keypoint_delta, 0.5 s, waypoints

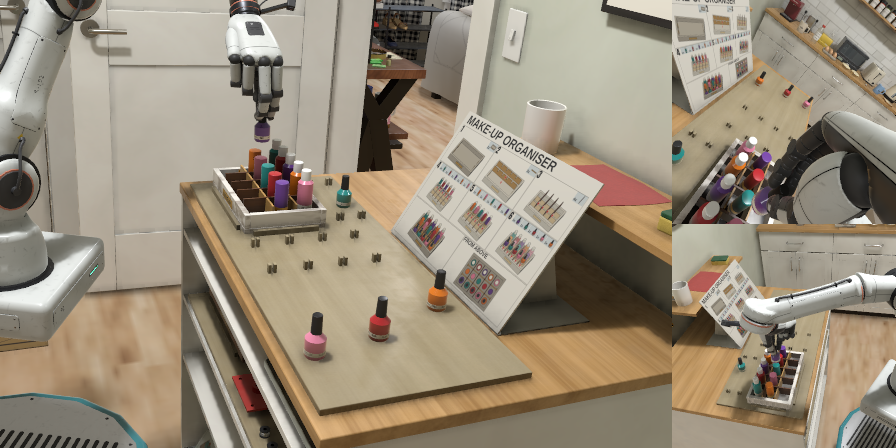R -116 444 1577, 2 100 -2, 35 -3 -94, 6, tips 21 51 176, 33 77 177, 9 79 178, -15 61 80, -31 59 73. Camera 668, 3 40 92, 100 -8 0

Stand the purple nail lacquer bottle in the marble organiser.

R437563557499500495495500507t501509498i499496498m500495498r500500500l501499501
